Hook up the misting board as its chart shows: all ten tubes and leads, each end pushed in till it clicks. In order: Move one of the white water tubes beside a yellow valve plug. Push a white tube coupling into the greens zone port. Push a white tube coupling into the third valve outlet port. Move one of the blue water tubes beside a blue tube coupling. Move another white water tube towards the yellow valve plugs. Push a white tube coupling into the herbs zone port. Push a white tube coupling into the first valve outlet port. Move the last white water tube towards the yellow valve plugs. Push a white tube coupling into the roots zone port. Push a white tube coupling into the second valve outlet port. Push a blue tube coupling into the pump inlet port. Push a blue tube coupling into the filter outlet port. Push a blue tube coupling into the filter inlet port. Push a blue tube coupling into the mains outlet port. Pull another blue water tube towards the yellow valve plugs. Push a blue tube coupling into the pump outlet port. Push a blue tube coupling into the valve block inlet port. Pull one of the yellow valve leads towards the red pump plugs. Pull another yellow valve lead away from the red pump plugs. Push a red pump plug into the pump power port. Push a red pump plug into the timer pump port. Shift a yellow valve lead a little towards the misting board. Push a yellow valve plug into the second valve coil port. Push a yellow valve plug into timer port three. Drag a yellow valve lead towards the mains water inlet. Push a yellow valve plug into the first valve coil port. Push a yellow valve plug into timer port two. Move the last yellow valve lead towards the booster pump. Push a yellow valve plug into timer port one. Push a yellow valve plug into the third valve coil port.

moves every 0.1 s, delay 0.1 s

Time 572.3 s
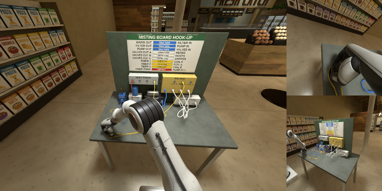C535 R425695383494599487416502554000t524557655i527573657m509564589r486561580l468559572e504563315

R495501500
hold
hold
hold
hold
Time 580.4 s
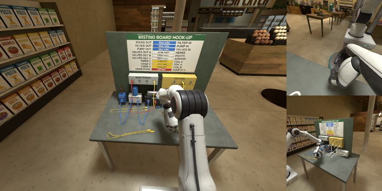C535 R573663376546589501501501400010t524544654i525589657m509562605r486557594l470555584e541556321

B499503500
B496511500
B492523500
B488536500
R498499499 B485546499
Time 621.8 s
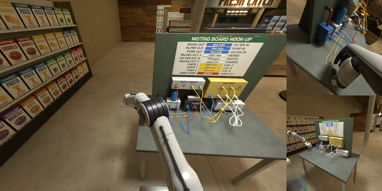C535 R509685429498599515599500512010t524544654i525589657m509561605r486557594l469556585e514574329

R513517516
R509515509
R504513502
R500510499
R500508498
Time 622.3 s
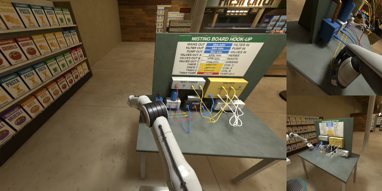C535 R513694435498599514599500512010t524544654i525589657m509561605r486557594l469556585e514581333

R501503499
hold
hold
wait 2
R500500499
R501501499
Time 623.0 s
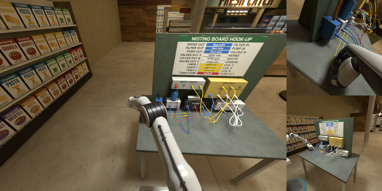C535 R513696435498599515599500512010t524544654i525589657m509561605r486557594l469556585e514581333

R501502499
R501502499
R500502499
R501499499
hold
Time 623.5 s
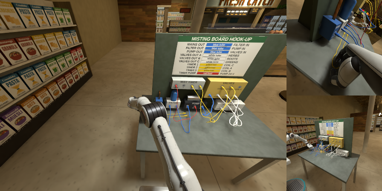C535 R513697435498599515599500512010t524544654i525589656m509561605r486557594l469556585e514581334

R501499499
hold
Ri499500500
hold
Rt500503500i500497500
Rt500504500i501495500
Rt500504500
Rt500503500i501495500
Ri500495500
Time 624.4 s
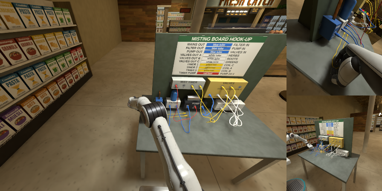C535 R513697435498599515599500512003t525549654i526584656m509561605r486557594l469556585e514581334

Rt500502500i500495500
Rt500503500i500495500
Rt500504500i501495500
Rt500504500i501495500
Rt500504500i500496500
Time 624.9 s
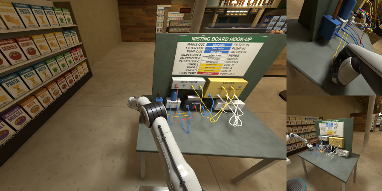C535 R513697435498599515599500512000t525553654i527577657m509561605r486557594l469556585e514581334

Rt500504500i500495499
Rt500504500i501495499
Rt500504500
Rt500504500
Rt500502499r500501499
R501499499t501506497i501493496m500501497r500501497l501500497
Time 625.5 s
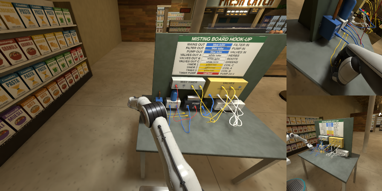C535 R513696435498599515599500512000t525557655i527574658m509561605r486557594l469556585e514581334

R501498499t501513493i502486492m500500495r500500496l501501496
R499495499t503521488i504480486r500500496
R494490497t503524485i504477483m500500495r500500496l501501496
R486484495t502520489i503481487m500500496r499500496
R478480495t502516491i503485490m500500496r499501496l501501497
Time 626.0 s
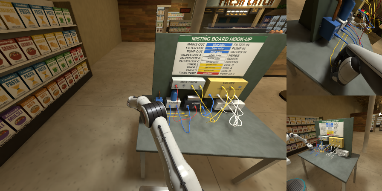C535 R510693433498599515599500512000t524557655i527573657m509562598r486557587l470557579e513579332

R472479495t501512494i502488493m500500496r500501496l500501497
R469478495t502514492i503486491m500500496r500501496l500501497
R470477495t502513493i503487492m500500496r500501496l500501497
R471473492t502515491i503485490m500501496l500501497
R471469489t503518490i504483489r499502498
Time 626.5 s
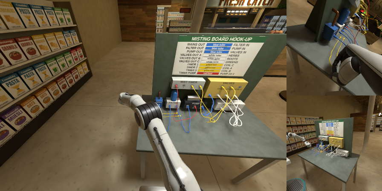C535 R493680430498599515599500512000t524557655i527573658m509562591r486559581l469559574e507578328

R472466488t503520488i504481486m500502498r499502498
R472467487t503522487i504479485
R472467488t504524485i505477483r500502499
R474467487
R481466486
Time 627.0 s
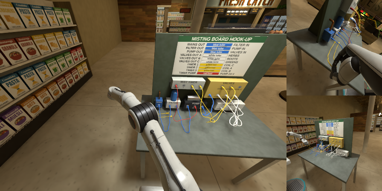C535 R478663424498599515599500512000t525557655i527573657m509564589r486561580l469559573e502573322

R488465486
R492465486
R493465486
R492465486
R492465486
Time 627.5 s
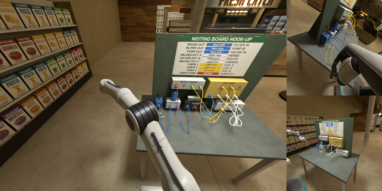C535 R472644416498599515599500512000t525557655i527573657m509564589r486561580l469559573e502566316

R492465485499500500500
R493468486
R496482492
R500494497
hold
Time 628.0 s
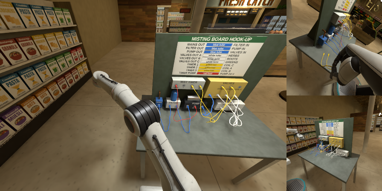C535 R469631411498599514599500512000t525557655i527573657m509564589r486561580l469559573e502562312

Rt503520488i504481486m500500499r500500499l500501499
Rt502516491i503485490m500501497r499501497l500501498
Rt501512493i502488492m500501498r499501498
hold
Rm500499501r500500501l501499501
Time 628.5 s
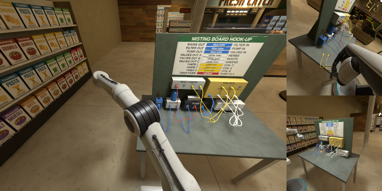C535 R469632411498599514599500512000t525557655i527573658m509565587r485562578l468560571e502562312

R503492498
R506483496m500499501
R510474494m500500501
R513468492
R515463490t501514492i502487491
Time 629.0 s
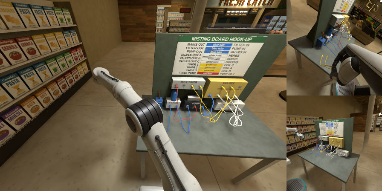C535 R473622409498599514599500512000t525557655i527573658m509564588r486562579l469559572e505558309

R517459488t502516491i503484490
R519459485t501518490i502482488
R520460484t501521488i502480486
R522461483t503523486i504478484
R524463482t504524485i505477483
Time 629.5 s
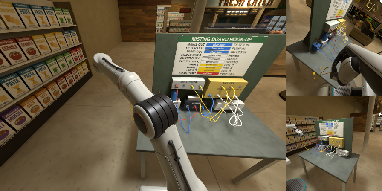C535 R483600402497599515599501512000t524557655i527573658m509564589r486562579l469559572e513548301

R527466480
R529468478
R531471477
R534475476
R536481475
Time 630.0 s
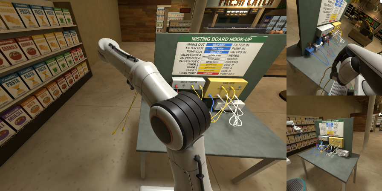C535 R498585391497599515599501512000t524557655i527573657m509564589r486562579l469559572e525538288

R538485474
R539489474
R541492476
R543495477
R544496480
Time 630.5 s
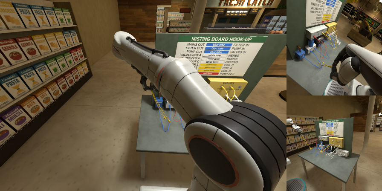C535 R519579378497599515599501512000t524557655i527573657m509564589r486562579l469559572e538532270

R544497483
R545498485
R546499488
R547499491
R547500493
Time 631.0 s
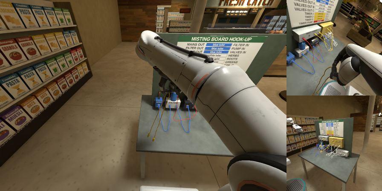C535 R543579371497599514599501512000t524557655i527573657m509564589r486562579l469559572e545531257

R547500495
R548500496
R548500497
R548500498
R548500498
